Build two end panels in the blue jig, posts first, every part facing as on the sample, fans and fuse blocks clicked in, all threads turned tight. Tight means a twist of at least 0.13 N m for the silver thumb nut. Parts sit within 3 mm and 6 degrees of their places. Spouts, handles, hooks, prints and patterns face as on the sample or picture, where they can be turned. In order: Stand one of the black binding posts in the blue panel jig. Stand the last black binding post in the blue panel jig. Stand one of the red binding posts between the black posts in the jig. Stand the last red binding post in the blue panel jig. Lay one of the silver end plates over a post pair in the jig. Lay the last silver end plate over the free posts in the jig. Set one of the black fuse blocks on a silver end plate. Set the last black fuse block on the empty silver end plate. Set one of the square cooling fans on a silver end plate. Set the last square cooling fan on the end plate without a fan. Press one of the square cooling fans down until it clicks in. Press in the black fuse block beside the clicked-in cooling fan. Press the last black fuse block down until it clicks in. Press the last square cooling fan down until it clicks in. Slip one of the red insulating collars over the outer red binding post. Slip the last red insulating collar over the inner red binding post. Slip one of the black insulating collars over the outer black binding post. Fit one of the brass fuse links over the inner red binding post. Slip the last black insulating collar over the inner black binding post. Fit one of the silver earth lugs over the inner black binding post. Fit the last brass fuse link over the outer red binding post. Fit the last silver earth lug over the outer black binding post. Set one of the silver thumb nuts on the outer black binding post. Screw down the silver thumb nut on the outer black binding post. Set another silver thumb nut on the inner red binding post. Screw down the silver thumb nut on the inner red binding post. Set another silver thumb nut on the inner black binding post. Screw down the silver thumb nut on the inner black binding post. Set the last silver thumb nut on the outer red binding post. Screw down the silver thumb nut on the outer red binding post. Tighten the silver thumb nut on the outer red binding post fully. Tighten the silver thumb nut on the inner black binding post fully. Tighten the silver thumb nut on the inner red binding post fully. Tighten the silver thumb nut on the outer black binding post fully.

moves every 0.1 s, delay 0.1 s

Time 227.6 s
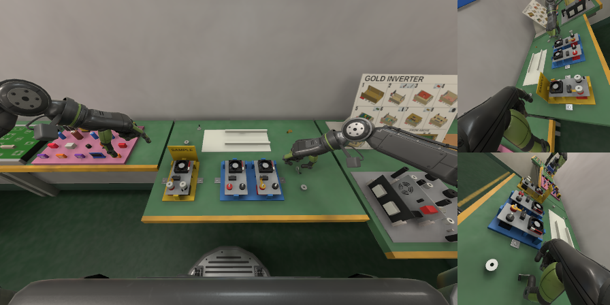C549 R564619336500600500405500532017t517525606i517569607m507543574r490540566l478539559e626558267 L423587331500600500418500443059t515504624i515403625m507456574r490460566l479461559e366551256 E500550

R501507503500510500500
R498504501500506500500
R495501499
R493500498
R494500498
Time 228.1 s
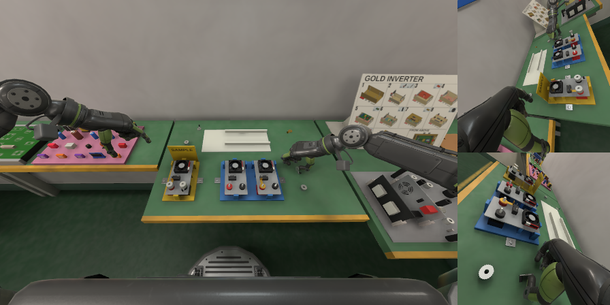C549 R564622337500600500410500543017t517525606i517569607m507543574r490540566l478539559e626559267 L423587331500600500418500443059t515504624i515403625m507456574r490460566l479461559e366551256 E500550

R494500498
R495499498
R499495499
R504490500
R507488501
